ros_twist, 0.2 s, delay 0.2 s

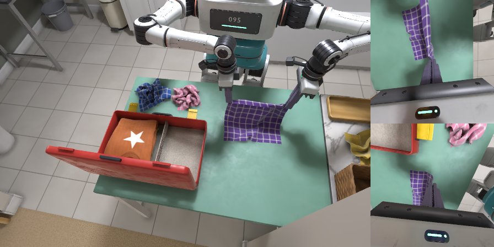R 398 42 137, 6 12 -99, -99 -11 -7, 2. L 373 278 136, 10 -14 -99, -99 -11 -8, 2. Base. Camera 979 109 932, -46 -23 -86, -29 95 -9

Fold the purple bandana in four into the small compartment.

right_twist: {linear: {x: -0.045, y: -0.006, z: -0.032}, angular: {x: -0.06, y: 0.05, z: 0.00}}
right_gripper: {position: 0.002}
left_twist: {linear: {x: -0.051, y: -0.004, z: -0.032}, angular: {x: -0.02, y: 0.06, z: 0.00}}
left_gripper: {position: 0.000}
cmd_vel: {linear: {x: 0.000, y: 0.000}, angular: {z: 0.00}}
